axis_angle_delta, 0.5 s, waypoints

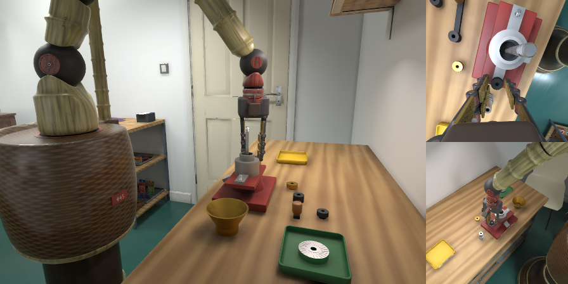R 519 270 111, 0 0 -100, -92 -39 0, 34. Base. Camera 755 -520 346, -42 88 -23, 91 42 -3

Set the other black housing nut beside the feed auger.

position: 0.0 -0.1 0.0; rotation: 0.01 -0.02 -1.00 19.8; gripper: 1.5
base: 0.0 0.0 0.0
